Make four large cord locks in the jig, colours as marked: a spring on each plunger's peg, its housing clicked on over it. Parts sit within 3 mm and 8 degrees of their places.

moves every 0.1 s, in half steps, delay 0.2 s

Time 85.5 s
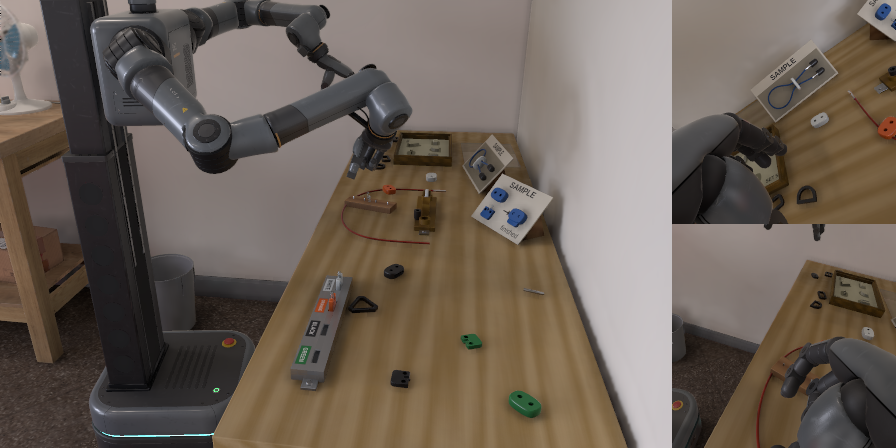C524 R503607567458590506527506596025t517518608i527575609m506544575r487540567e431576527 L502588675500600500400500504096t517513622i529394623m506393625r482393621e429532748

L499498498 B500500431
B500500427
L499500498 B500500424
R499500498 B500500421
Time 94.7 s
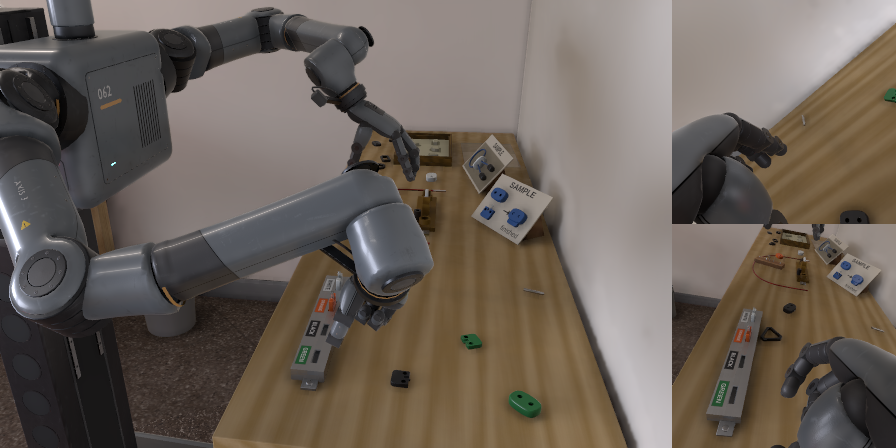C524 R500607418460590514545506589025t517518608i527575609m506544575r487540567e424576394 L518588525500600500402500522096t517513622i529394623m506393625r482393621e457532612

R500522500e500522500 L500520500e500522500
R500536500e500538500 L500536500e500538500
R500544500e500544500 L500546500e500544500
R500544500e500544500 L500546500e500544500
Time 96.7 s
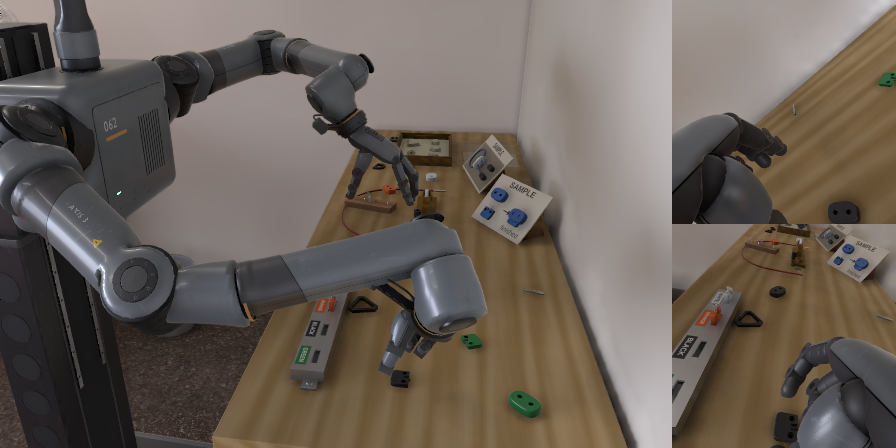C524 R519630433458590513541506591025t517518608i527575609m506544575r487540567e444584411 L519600525500600500402500522096t517513622i529394623m506393625r482393621e457544612

R518532512
R508518504
hold
L500500500
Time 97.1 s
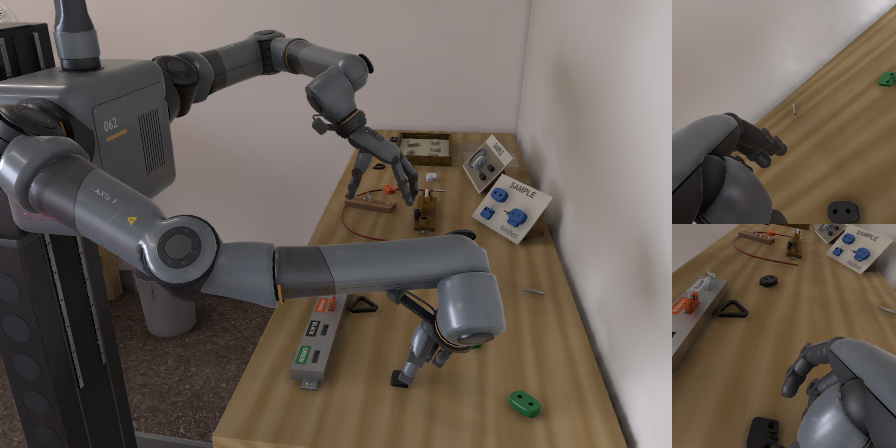C524 R524637436459590512541507591025t517518608i527575609m506544575r487540567e451580419 L518600525500600500402500522096t517513622i529394623m506393625r482393621e457544612

hold
R500502500500498500500
R497510500500496500500t500503499i500497499m500500499r500500499
R494518502500496500500t500501500i500498500m500500501r500500501
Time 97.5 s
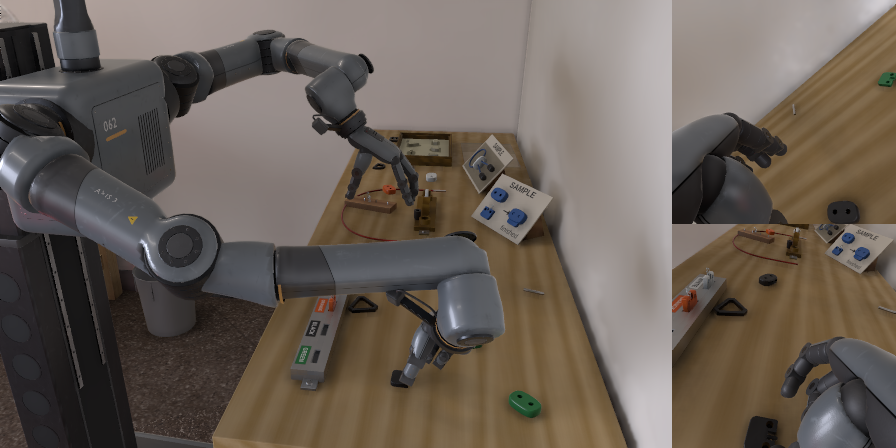C524 R524637436459590512540507591025t517518608i527575609m506544575r487540567e451580419 L518600525500600500402500522096t517513622i529394623m506393625r482393621e457544612

R492526503500496500500t500503500i500498500m500500499r500500499
R492530503500496500500t500500501m500500501r500500501
R494526502t500499500
R496520501t500499500
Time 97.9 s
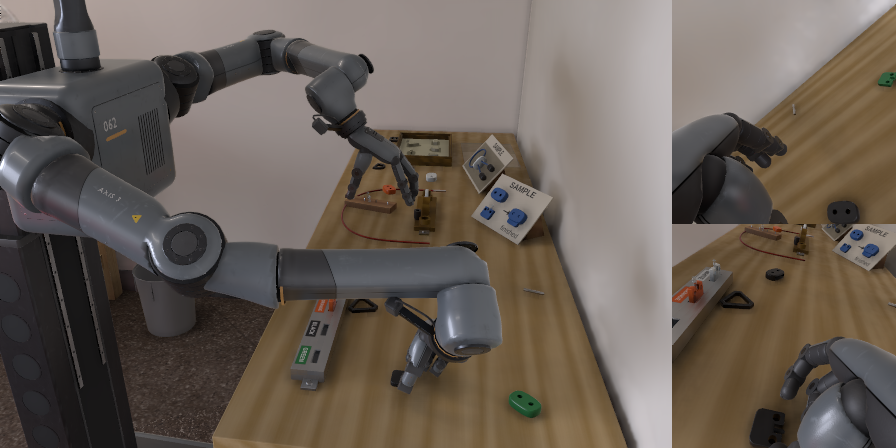C524 R523642437458590510537507593022t517520608i526573609m506544574r487540566e452580421 L518600525500600500402500522096t517513622i529394623m506393625r482393621e457544612

R496512501i500501500
R496508501
hold
hold
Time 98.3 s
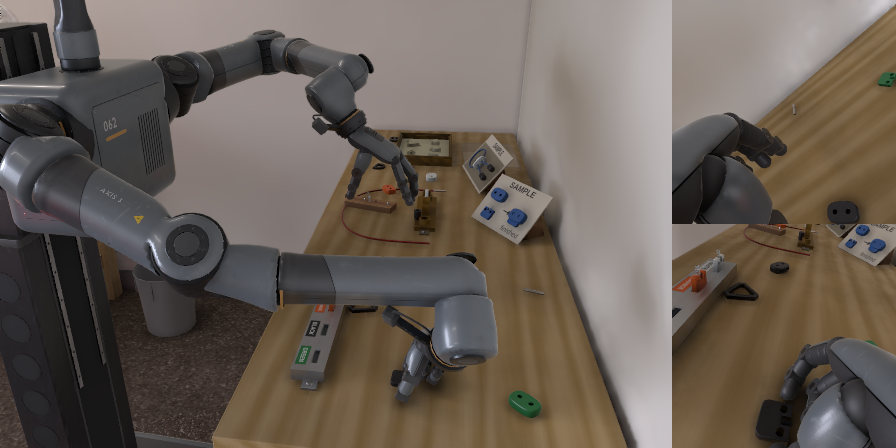C524 R522645437459591510537507593023t517519607i526573609m506544575r487540567e451581422 L518600525500600500402500522096t517513622i529394623m506393625r482393621e457544612

Rt500502501i500498501
Rt500505501i500496501
Ri500495500
Ri500495500
Ri499495500
Rt499501500i500498500
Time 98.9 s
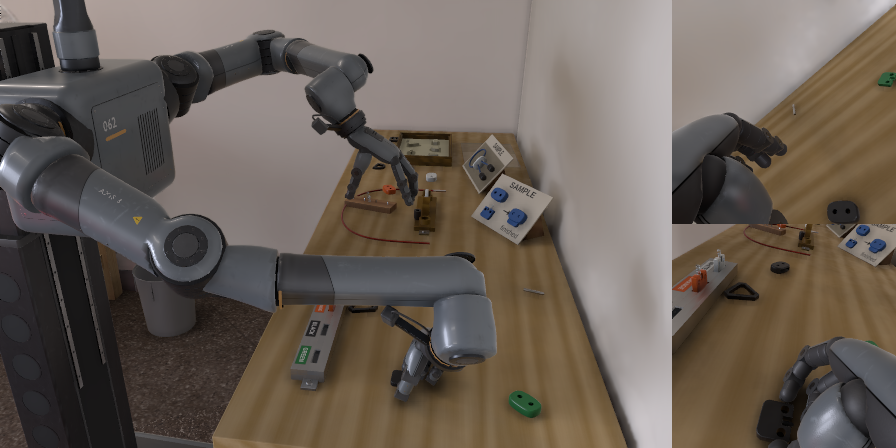C524 R522645437459591510537507593018t518522607i526569609m506544575r487540567e451582421 L518600525500600500402500522096t517513622i529394623m506393625r482393621e457544612

Rt499500500i500499499m500500499r500500499
Rt500501500i500498499m500500497r500500497
hold
Rt500503500i500496499m500500497r500500497
Rt499503500m500500497r500500497
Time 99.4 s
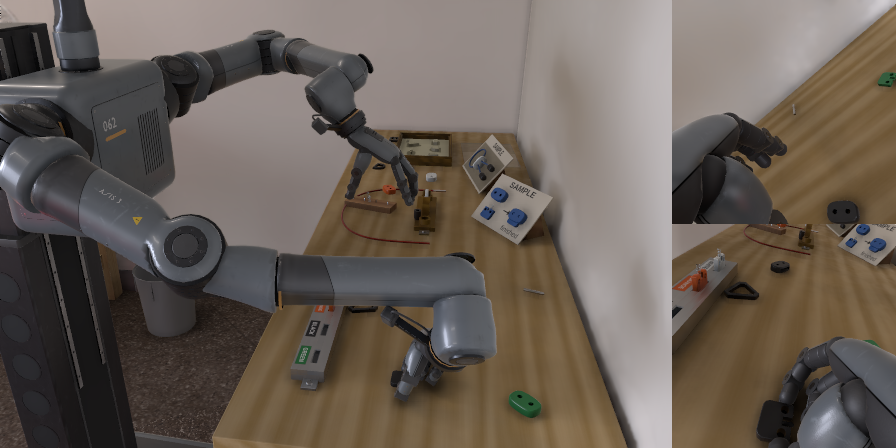C524 R522645437459591510537507593016t518523607i526567608m506544573r487540565e451582421 L518600525500600500402500522096t517513622i529394623m506393625r482393621e457544612

Rm500500497r500500497
Ri500496499m500500497r500500497
Rm500500497r500500497
R500496503502500499500
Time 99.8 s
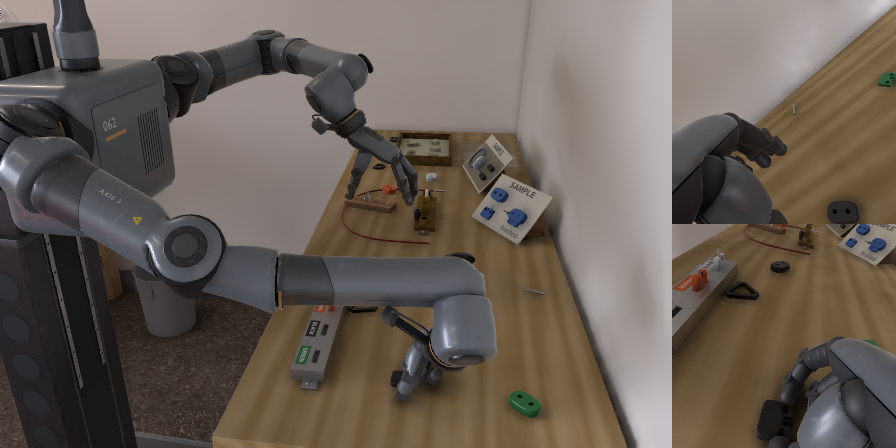C524 R522645437459591510537507593015t518524607i526567609m506544570r487540562e451582421 L518600525500600500402500522096t517513622i529394623m506393625r482393621e457544612

R498484504500500497500m500500497r500501498
R495462503499500491500m500501498
R489446508497500485500t501501499i500497499m500500499r500501500
R480438514494500477500m500500501r500500501
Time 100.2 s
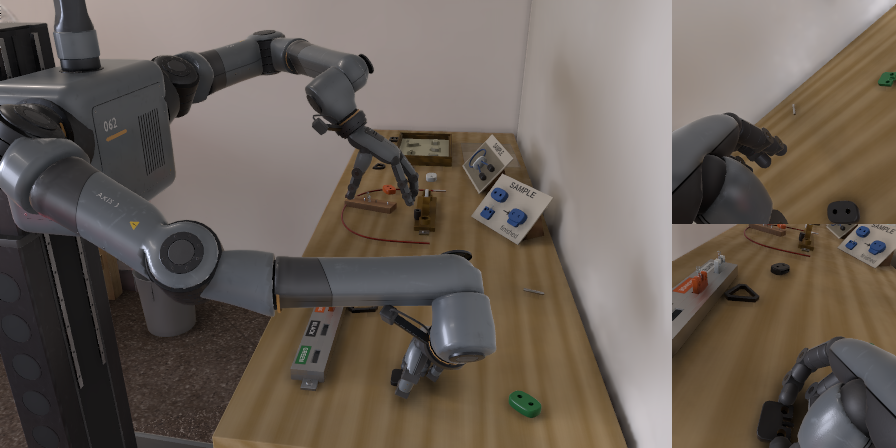C524 R522643437460591510537506593015t517524608i526567609m506544566r487541559e447585417 L519601525500600500402500522096t517513622i529394623m506393625r482393621e457544612

R475438520492500471500m500500502r500500502e437530442
R472448523490500468500m500500502
R470460527490500465500
R471470528490500465500t500502499
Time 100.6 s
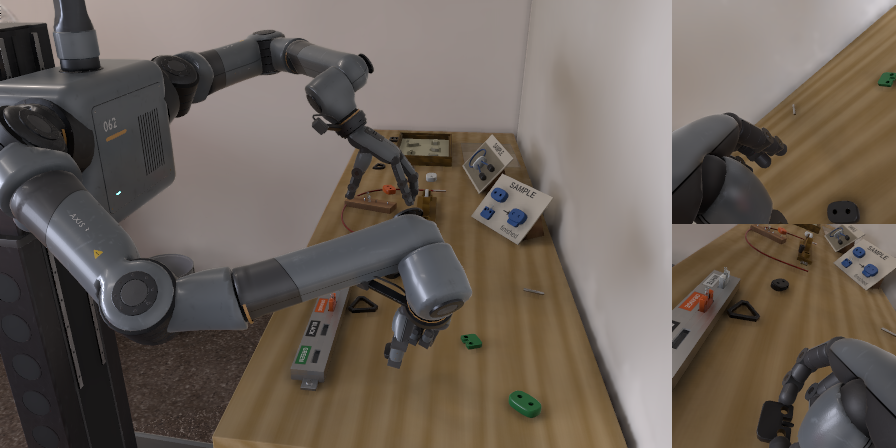C524 R518630441478597504538504592015t518524608i526567609m506544567r487541560e433592404 L518600525500600500402500522096t517513622i529394623m506393625r482393621e457544612

R470480527490500465500t500501499m500500499r500500499
R470488527490498465500
R470494527490498465500m500499500r500501500
R471498528490500465500m500500501r500500501
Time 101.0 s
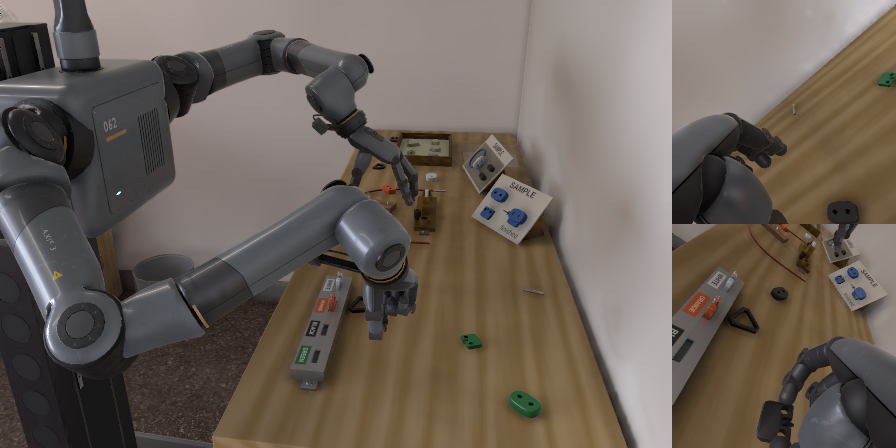C524 R513624446505600497539501592015t517524607i526567609m506544567r487541560e420598399 L518600525500600500402500522096t517513622i529394623m506393625r482393621e457544612

R471500525490500465500
R471502525489500464500
R470504527489500464500
R470506527490500465500
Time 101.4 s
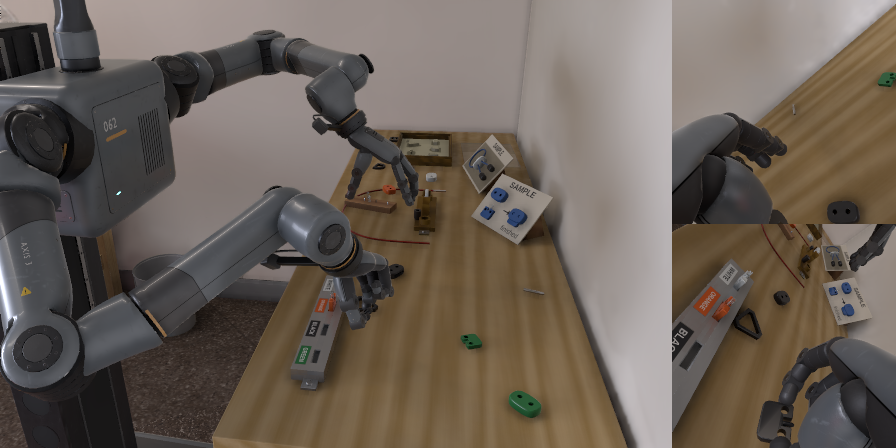C524 R507623452531594489539498592015t517524607i526567609m506544568r487541561e407603397 L518600525500600500402500522096t517513622i529394623m506393625r482393621e457544612

R470508527490498465500
R471510525489498464500
R471514525489500464500
R471520525490500465500
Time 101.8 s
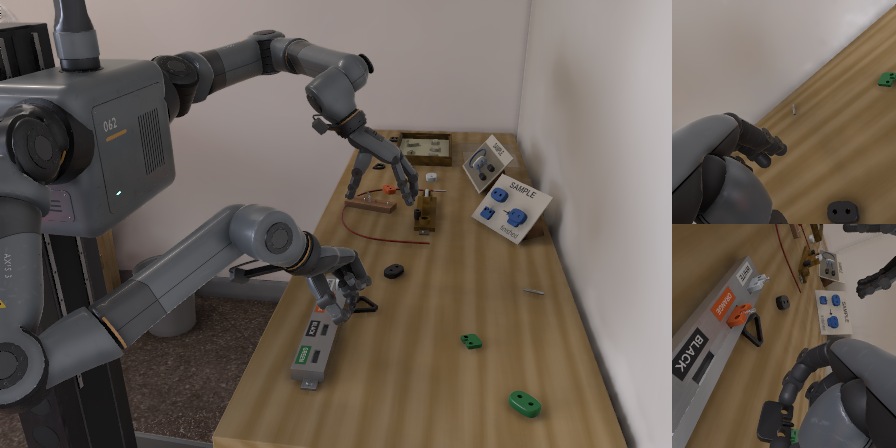C524 R501624457556581483537494593015t517524607i526567609m506544568r487541561e393609399 L518600525500600500402500522096t517513622i529394623m506393625r482393621e457544612

R471522525490500465500
R472524523488500467500e421530554
R475524520489500471500
R482520516492500479500
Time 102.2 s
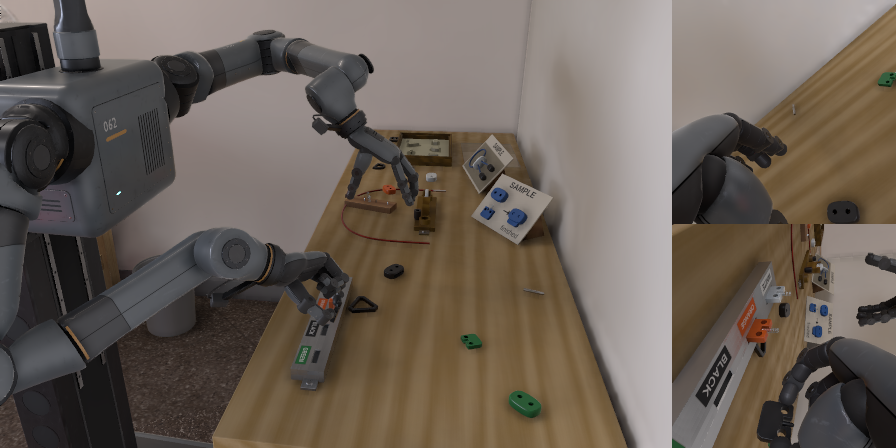C524 R496627463575563477535492593015t517524607i526567609m506544568r487541561e377616408 L518600525500600500402500522096t517513622i529394623m506393625r482393621e457544612

R490514510495500486500
R496508505
R498502501500500497500
hold
